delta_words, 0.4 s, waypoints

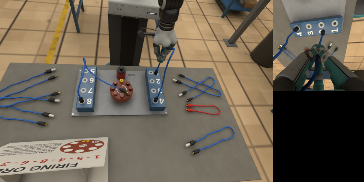R 174 489 508, 11 99 -9, 85 -5 53, 2, tips 0 -9 151, 8 -3 151, 5 7 151, -5 8 151, -9 -4 152. Base. Camera 1537, 10 84 54, 99 -12 0

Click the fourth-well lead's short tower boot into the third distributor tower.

R right 2 down 28 near 7 tipnear 1 tipleft 4 open 7t500518490i480507490m487483490r512483489l521508489 B500500500
